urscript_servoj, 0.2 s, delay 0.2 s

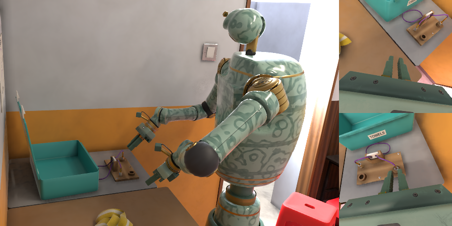R joints 7 41 -26 113 40 -59 35, 475 -240 78, 67 24 -71, 34 -94 0, 14. L joints 66 39 -112 125 22 -73 -75, 385 78 80, 58 -34 -74, -49 -87 1, 14. Torso joints 373. Base. Camera 440 1208 695, -9 -95 -29, -99 6 9
servoj([0.1278, 0.7182, -0.4527, 1.9788, 0.6913, -1.0290, 0.6095]) # right
rq_move(223) # right
servoj([1.1455, 0.6880, -1.9466, 2.1735, 0.3862, -1.2726, -1.3098]) # left
rq_move(223) # left
set_torso([0.373])
set_base([0.000, 0.000, 0.0000])

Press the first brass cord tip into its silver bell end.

servoj([0.1516, 0.6931, -0.4697, 1.9298, 0.6813, -1.0075, 0.5871]) # right
set_base([0.000, 0.000, -0.0001])
